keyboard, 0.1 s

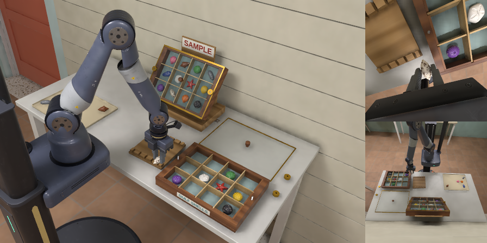R -63 950 995, 0 100 1, 76 1 -65, 27. Base. Camera 1840, 2 61 79, 100 -3 0

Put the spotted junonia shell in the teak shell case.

> d20 f1 s15 x4
